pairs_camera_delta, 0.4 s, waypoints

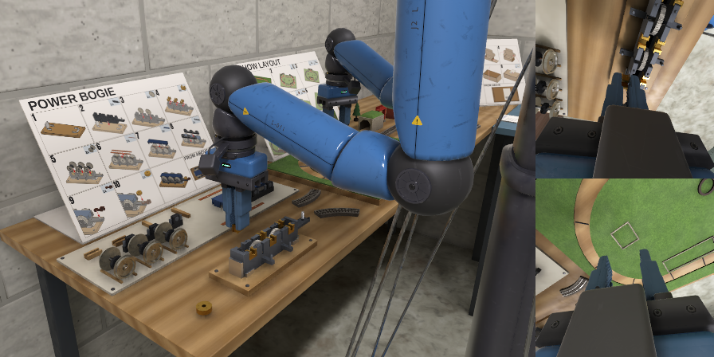R 180 -128 1231, 0 93 37, 88 -18 44, 40. L -52 71 795, 0 92 38, 84 21 -51, 10. Base. Camera 460, 0 -93 -37

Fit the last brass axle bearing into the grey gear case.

R: position x=+0 y=+0 z=+0 | L: position x=+5 y=+19 z=-6 rotation rx=+0.0 ry=+4.2 rz=+1.7 grip=-4 | base forward=+0 left=+0 turn_left=+0.0
